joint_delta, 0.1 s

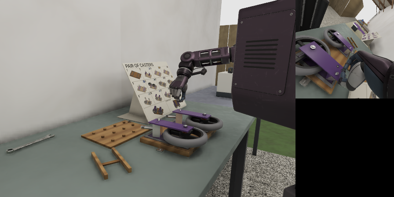R joints 89 28 -99 73 129 -75 -85, 500 -47 109, 1 0 -100, -53 85 0, 4, tips 15 26 90, 15 47 92, 6 37 54, -8 35 48, -18 34 44. Torso joints 642. Base. Camera -223 436 307, 89 -41 -21, -41 -91 1

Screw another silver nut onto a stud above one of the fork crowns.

R499500500500500501502496t499504498i501494497m500500500r500501499l500501500 B500500500
